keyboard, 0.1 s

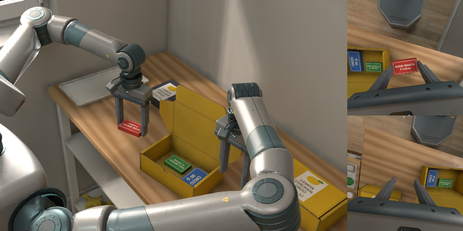R 193 873 927, 1 100 0, -69 0 72, 64. L -109 922 1197, 0 100 0, -86 -1 50, 83. Base. Camera 1034, 2 59 81, 100 -3 0

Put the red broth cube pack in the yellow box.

L> d16 s17 e2 x3
